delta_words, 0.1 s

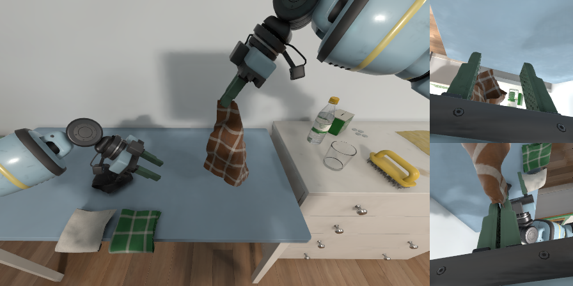R 25 169 357, -53 84 0, 0 0 -100, 2. L -181 394 338, 67 74 7, -11 1 99, 49. Base. Head 0 40. Camera 1339, 0 64 77, 100 0 0

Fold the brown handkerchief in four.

R right 0 tipaway 0 close 2 L right 10 up 2 away 2 tipaway 1 cw 2 tipright 7 B500500500
